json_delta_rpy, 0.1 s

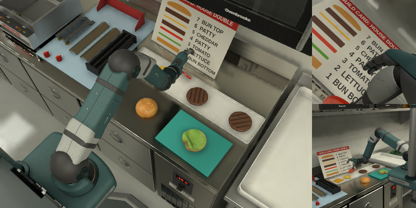R 770 50 102, 60 3 -80, 80 4 60, 92, tips 16 -7 125, 21 99 125, 4 100 126. Base. Camera -46 -446 1207, 42 35 -84, 61 -79 -3

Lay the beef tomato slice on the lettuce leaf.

{"arm": {"position": {"x": 0.0, "y": -0.4, "z": 0.6}, "grip": 0.84, "thumb": {"thumb_x": -0.2, "thumb_y": -8.3, "thumb_z": -2.1}, "index": {"index_x": 0.0, "index_y": 0.3, "index_z": -2.0}, "middle": {"middle_x": 0.0, "middle_y": -2.1, "middle_z": 0.0}}}
